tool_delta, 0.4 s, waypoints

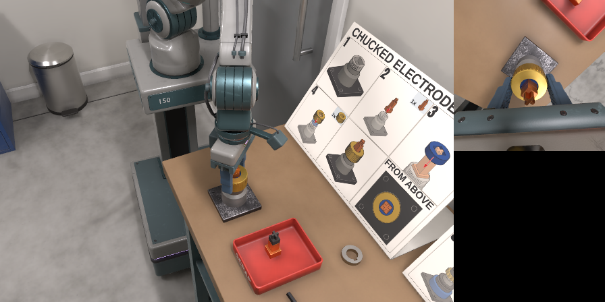R 10 633 552, 0 100 0, -41 0 -91, 53. Base. Camera 712, 0 71 70, 100 1 0

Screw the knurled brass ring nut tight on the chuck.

R499499501500500527483 B500500500
